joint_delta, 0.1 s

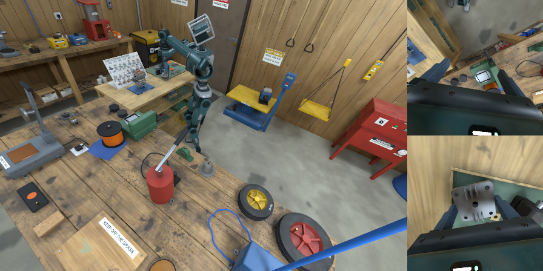R joints 48 88 -75 108 -100 65 -44, 336 -455 909, 0 0 -100, 92 -40 0, 84. L joints 151 56 -118 88 -59 115 -150, 390 357 1351, 0 0 -100, 0 100 0, 110. Torso joints 488. Base. Camera 491 1623 1887, -26 -67 -69, -96 25 12

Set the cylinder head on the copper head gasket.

R534472534513504572533489 B500500500
